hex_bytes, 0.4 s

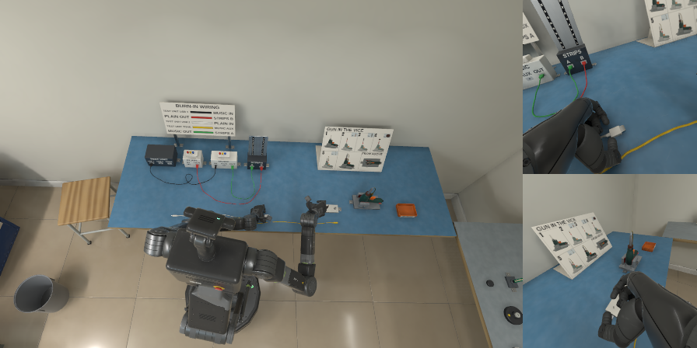R 371 1539 691, -17 76 62, 97 1 25, 14, tips 18 27 107, 17 67 108, 7 44 74, -10 41 66, -21 39 59. L 111 1705 671, 41 91 1, 1 1 -100, 13, tips 17 -27 107, 17 -68 108, 7 -44 74, -10 -40 66, -22 -39 59. Base. Camera 1710, 5 87 49, 100 -5 0

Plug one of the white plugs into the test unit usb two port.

8027FC7FE800800800DB08008008008008008008008008008008008008008008007F07FF832800800800DB7800800800800800800800800800800800800800800800800800800
